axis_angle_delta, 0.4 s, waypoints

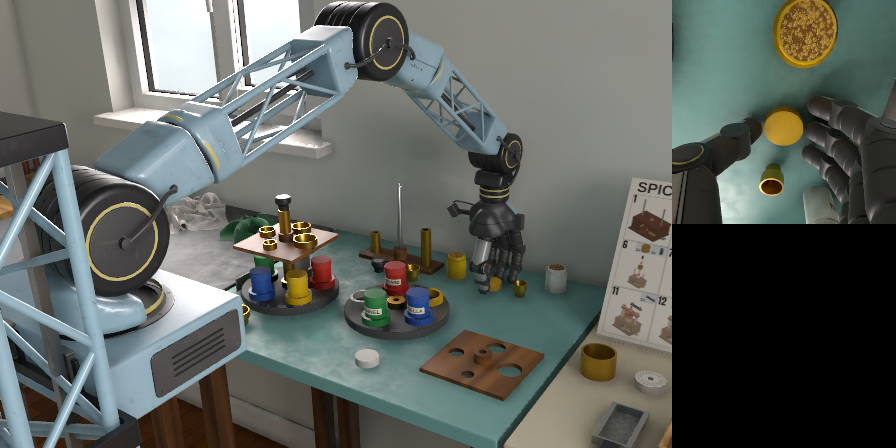R 909 -107 24, 0 0 -100, 100 0 0, 47, tips 0 -36 176, 30 33 178, 0 34 178, -30 33 178. Camera -401 -733 713, 73 58 -36, 61 -79 -5

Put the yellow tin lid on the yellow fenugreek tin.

position: -0.1 0.0 -0.2; gripper: 2.4; thumb: 0.0 0.9 -0.2; index: 0.0 -0.5 -0.1; middle: 0.0 -0.5 -0.1; ring: 0.0 -0.4 -0.1
